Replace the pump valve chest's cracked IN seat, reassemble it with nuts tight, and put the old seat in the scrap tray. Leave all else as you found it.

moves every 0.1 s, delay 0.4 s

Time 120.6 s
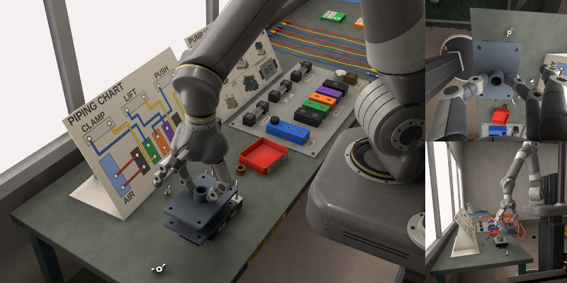C537 R494672441499600500417500556028t500473675i530597676m500525678r470595676e556527427

R503508517
R501512505e486505500
R500509500e490504498
Re497502499
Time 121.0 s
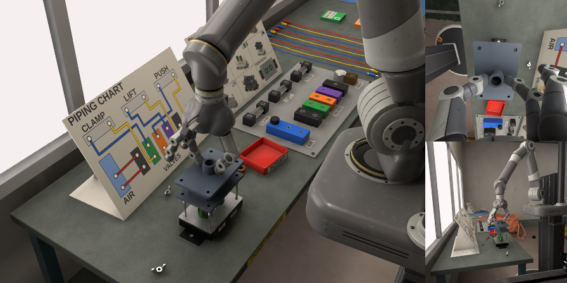C537 R497672460500600500417500556028t500473675i530595676m500525678r470595676e555527432

hold
hold
hold
R500502500
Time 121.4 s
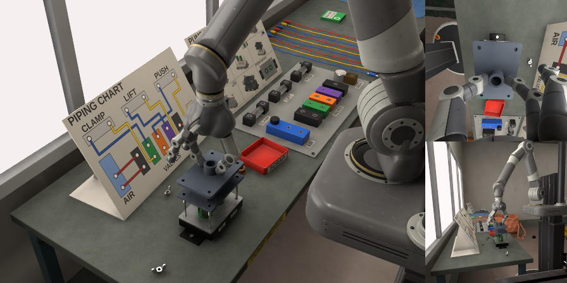C537 R498677462500600500417500556028t500473675i530595676m500525678r470595676e550529433

R500505500
R500507501499501500500
R500507500
R501504500
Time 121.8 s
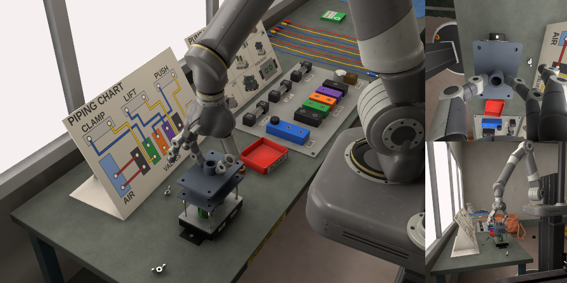C537 R498677462500600500417500556028t500473675i530595676m500525678r470595676e550529433

hold
hold
hold
hold
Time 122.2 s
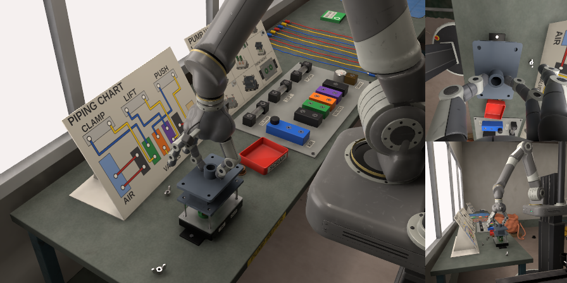C537 R498680463500600500418500557028t500473675i530595676m500525678r470595676e547530434

R500507500
R500516500
R500522500
R500523500
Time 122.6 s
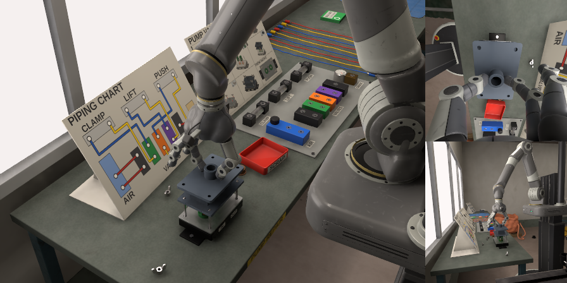C537 R498680463500600500418500557028t500473675i530595676m500525678r470595676e547530434

R501520500
R500515500
R500507500
R500501500
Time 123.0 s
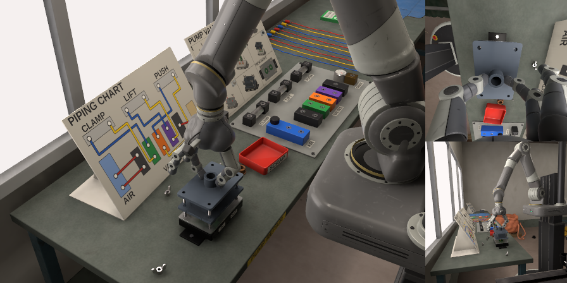C537 R498689462500600499418501557028t500473675i530595676m500525678r470595676e539534436

hold
hold
hold
R500500500t500505499m500492498
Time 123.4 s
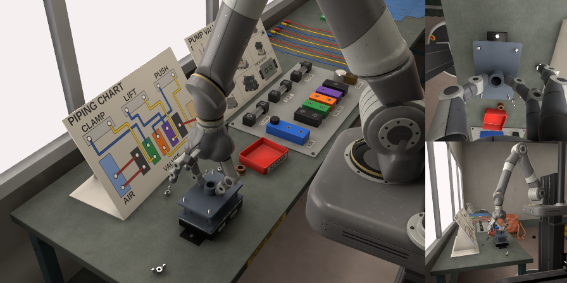C537 R498693463500600499418500557028t500473675i530595676m500525678r470595676e535536438

R500501500t500499500m500499500
Rt500499500m500501500
R500498500t500497500m500503500
R501491500t500497500m500504500
R501482500t500495500i500508496m500506500r500508496
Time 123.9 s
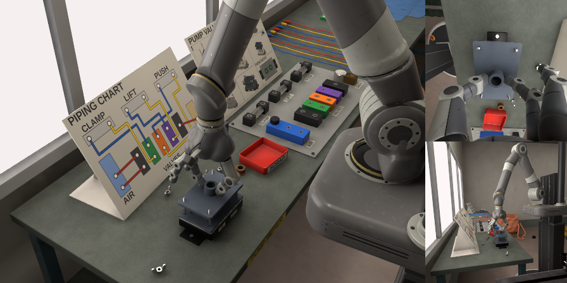C537 R498694462500600499418500557030t500472676i530595676m500525678r470595676e535536438

R500478500i500517491r500517491
R499480501500497500500i500517490r500517490
R493488505500489500500t500497500i500516489m500502500r500516489
R487496509500479499500t500498500i500514489r500512491
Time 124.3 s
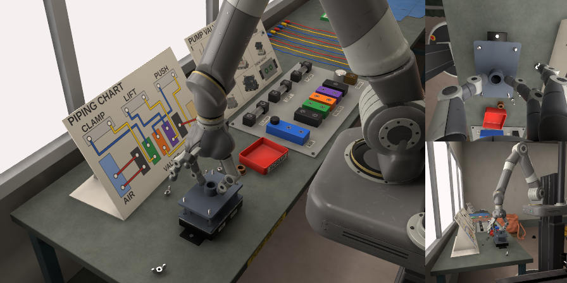C537 R498691463500600499418500557036t500469676i530595676m500528678r470595676e536535438

R480500514500466499500i500511491r500512491
R475501517500456500500i500507494
R473502519500453500500i500504497
R472505519500452500500r500502498
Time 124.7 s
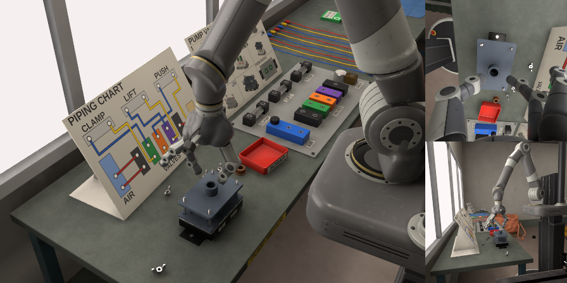C537 R495684465500600500409500542044t500465676i530617663m500533678r470616664e542532437

R472518519500451500500
R473532520500451501500e472527530
R473541520500453501500
R474544518500456501500
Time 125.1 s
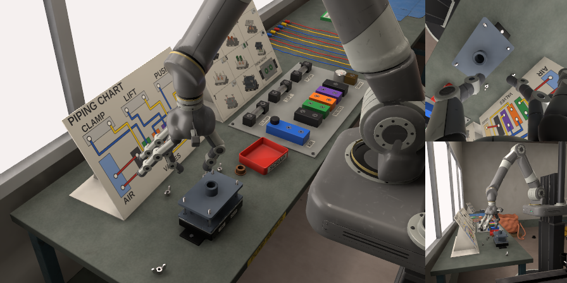C537 R485685472501600500402501482045t500464676i530625657m500533678r470624658e538535443

R480537513500465501500
R487526509500476501500
R494513504501488502500
hold
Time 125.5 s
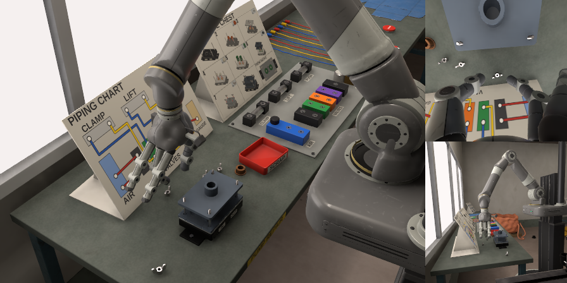C537 R472702481501600500446500416045t500464676i530625657m500533678r470625657e523551461

hold
R500500500500501500500
R500500500
hold
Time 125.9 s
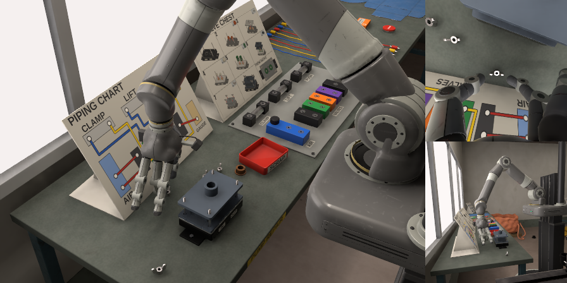C537 R468709484500600500467500406045t500464676i530625657m500533678r470625657e520557466

hold
R500503500
R500507499
R501511499
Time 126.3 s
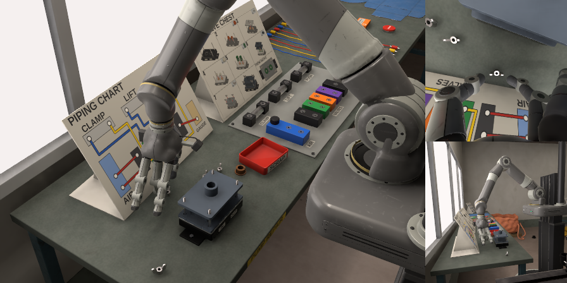C537 R468709484500600500466500406045t500464676i530625657m500533678r470625657e520557466

R501514500t500504500m500496500
R500512500t500512500m500488500
R500507500t500503499i500498502m500495499r500498502
R500502500t500502500i500499500m500498500r500501500
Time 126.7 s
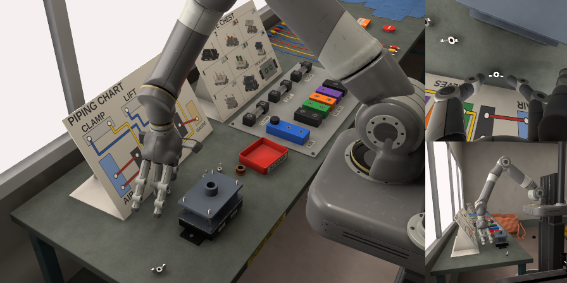C537 R468712483500600500466500406045t500464676i530625657m500533678r470625657e518559466

Rt500501499m500497499r500499500
Rt500504500i500497502m500494499r500497503
Ri500498501r500495504
Ri500499501r500497502
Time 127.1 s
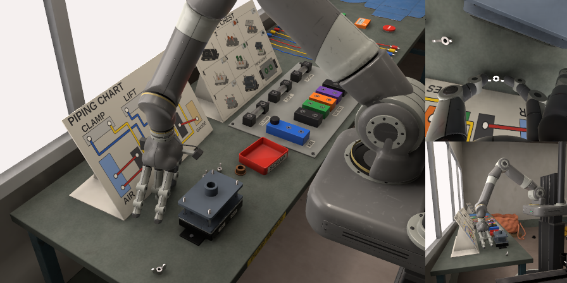C537 R468715483500600500466500406034t500470676i530624657m500527678r470624657e517561467

Rt500503499m500496499r500498502
R500499500i500502498
R500493500i500501499r500502498
R501484499500501500500
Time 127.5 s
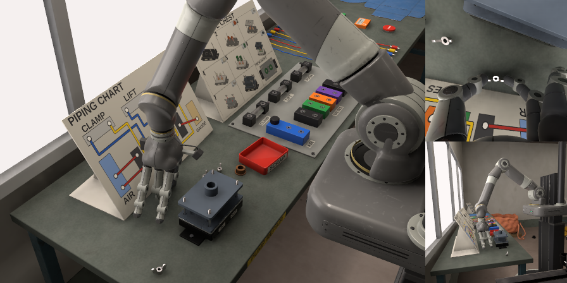C537 R468715483500600500466500406032t500470676i530615665m500526678r470617664e517562467

R504470493500508500500
R508459484500517500500
R513454471500529500500
R518455460500540500500
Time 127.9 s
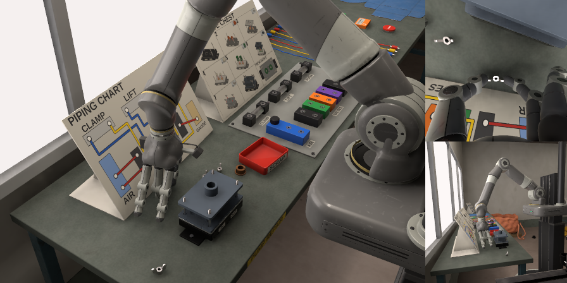C537 R468712483500600500466500406032t500470676i530614666m500526678r470613667e518559466

R520461455499545499500
R520471456499545499500
R516486465500537499500
R512498475500526499500
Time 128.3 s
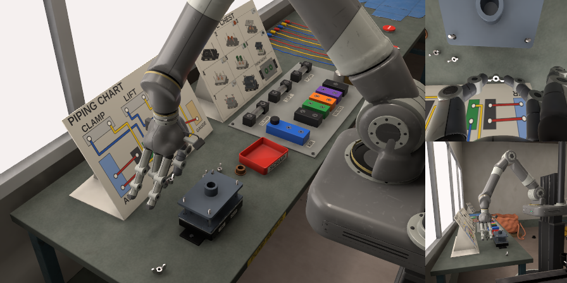C537 R474693471499600501430500429032t500470676i530614666m500526678r470611668e529543451

R506508487499514499500
R502513496
R501510499
hold
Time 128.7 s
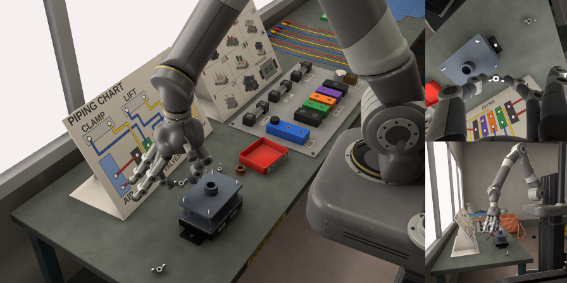C537 R480685457499600501404500474032t500470676i530614666m500526678r470611668e536536439

hold
R500500500500500500500
hold
hold
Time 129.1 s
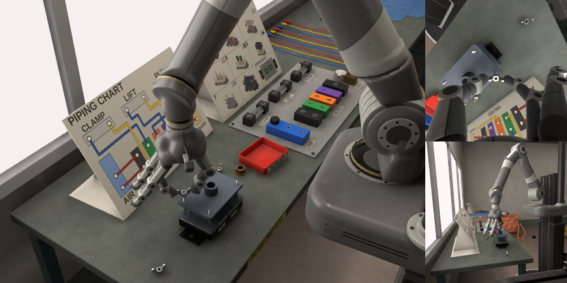C537 R481689454500600500402500481032t500470676i530614666m500526678r470611668e533537438

hold
R500503501
R500506500
R500507500
R501506500
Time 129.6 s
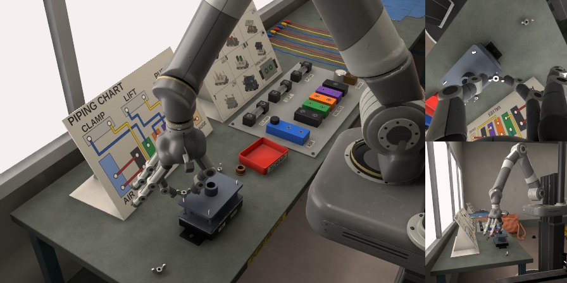C537 R481689454500600500402500481032t500470676i530614666m500526678r470611668e533537438

R501504500
hold
R500500500
hold
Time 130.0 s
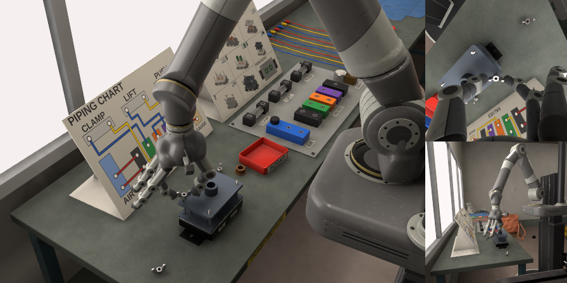C537 R481692454500600500402500481032t500470676i530614666m500526678r470611668e531539438

hold
R500500500t500502500i500501499m500498500r500503498
R500501500t500501500i500501500m500499500r500501500
Rt500498500m500501500
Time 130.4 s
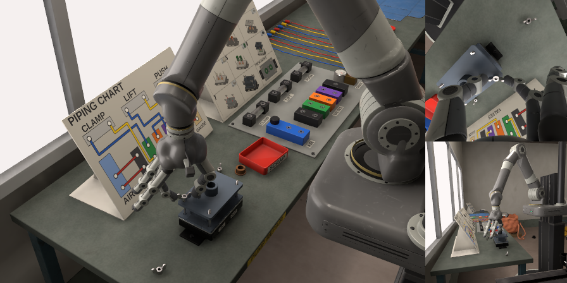C537 R481692454500600500402500481032t500470676i530614666m500526678r470611668e531539439

R500500498t500497500m500503500
R497500488t500495500i500500501m500504500r500498501
R492501479t500495500i500502499m500506500r500503498
R479501481i500506495r500509494
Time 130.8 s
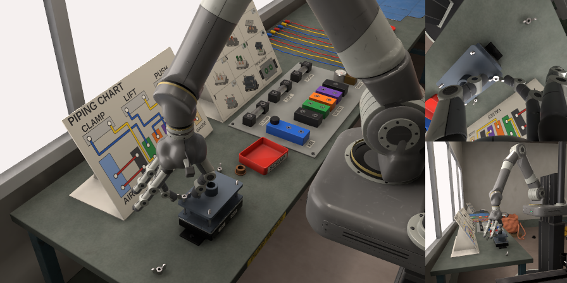C537 R481693454500600500402500481033t500470676i530613667m500527678r470612668e531539439

R468501490t500498500r500511491e484510490
R467501507r500509493
R476500522i500505496r500505496
R498499531
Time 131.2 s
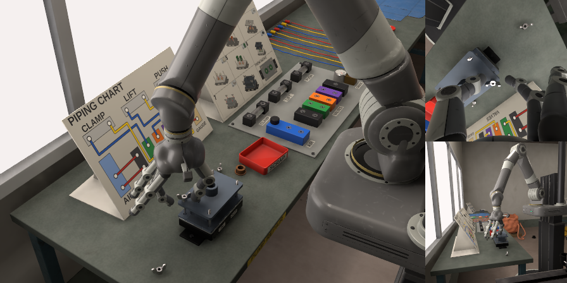C537 R479693448500600500402500481042t500465676i530614666m500531678r470613667e528540435

R518500531i500505496r500505496
R532500511i500505495
R533500487i500504496
R515500469t500497500i500504496r500502498
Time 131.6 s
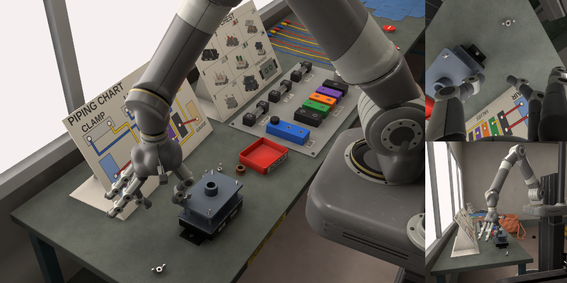C537 R467693453501600500402501481045t500465676i530618663m500533678r470621660e523544437

R492501465
R473501482t500498500
R466500505
R480500526t500502500
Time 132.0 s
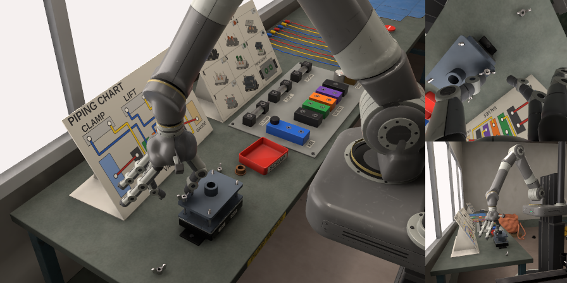C537 R478693455500600500402500481044t500466676i530620661m500533678r470623659e528540437

R501500536t500504500i500505496
R524500525500500501500
R536500504
R527500480i500501499
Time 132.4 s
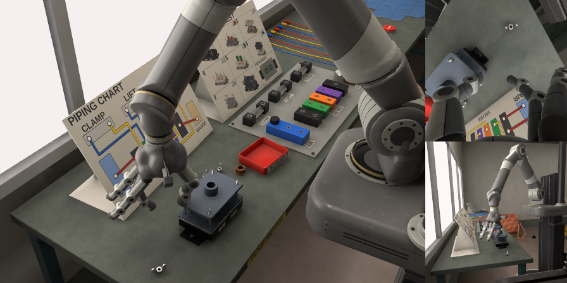C537 R469693449501600500402501481049t500461676i530621660m500533678r470623659e524543435

R508500466
R484501472t500498500
R468500488t500499500
R471500513
